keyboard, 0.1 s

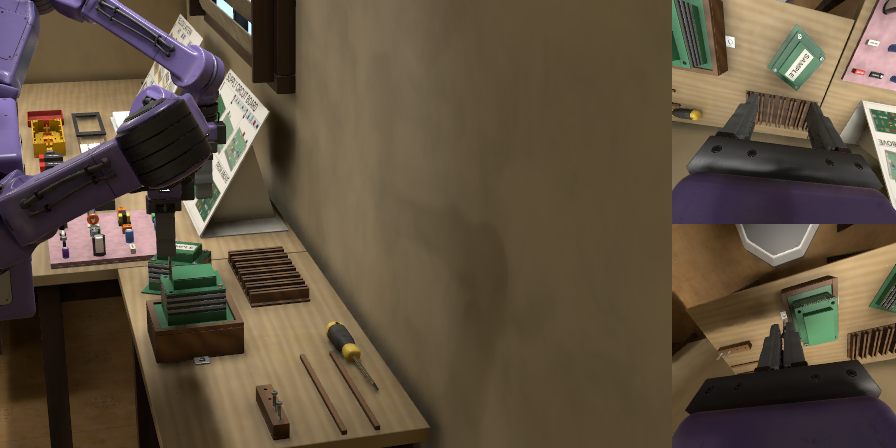R -254 621 1564, 0 100 -1, -19 1 98, 8. L -235 616 1855, 0 100 0, -28 0 96, 68. Base. Camera 1591, 1 35 94, 100 -2 0

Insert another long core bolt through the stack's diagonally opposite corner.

R> a5 f2 w20 e8 x8
